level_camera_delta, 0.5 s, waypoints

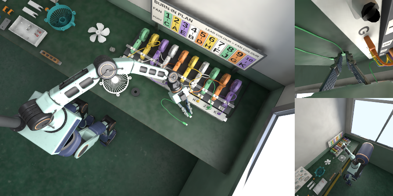R 227 1208 159, 44 67 -61, 81 -1 58, 15. Base. Camera 1232, -1 98 20, 100 1 0

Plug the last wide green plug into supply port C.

R496397500514497506485
